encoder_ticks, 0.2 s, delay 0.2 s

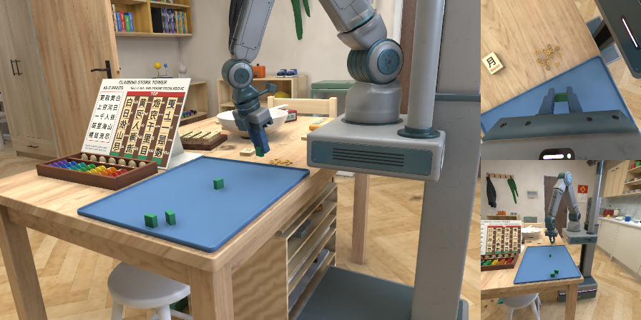R joints -47 31 -8 130 -8 36 -21, 319 175 74, -12 -31 -94, -93 37 0, 23. Torso joints 495. Base. Camera -158 1058 334, 51 -81 -28, -85 -52 -5
1509,2399,1956,3531,1952,2463,1813,23,495,0,0,2048

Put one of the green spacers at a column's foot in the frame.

1659,2405,1905,3486,2033,2517,1812,13,495,0,0,2048
